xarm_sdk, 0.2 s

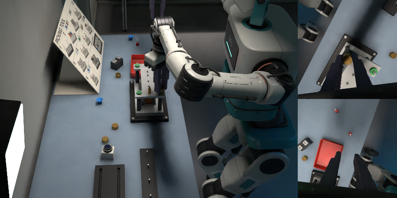R 399 -360 228, 0 0 -100, -98 -20 0, 32. L 392 54 147, 0 0 -100, 74 67 0, 24. Base. Camera 453 1086 981, -1 -76 -65, -100 0 2
right.set_servo_cartesian([399.4, -360.0, 228.4, -180.0, -0.1, -78.6])
right.set_gripper_position(210)
left.set_servo_cartesian([391.9, 53.9, 147.3, -179.9, 0.1, 132.1])
left.set_gripper_position(157)
base.move(0.0, 0.0, 0.0)

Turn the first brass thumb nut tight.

right.set_servo_cartesian([399.4, -359.9, 228.4, -180.0, -0.1, -78.6])
left.set_servo_cartesian([391.9, 53.9, 147.6, -179.9, 0.1, 103.1])
left.set_gripper_position(0)
base.move(0.2, 0.0, 0.0)
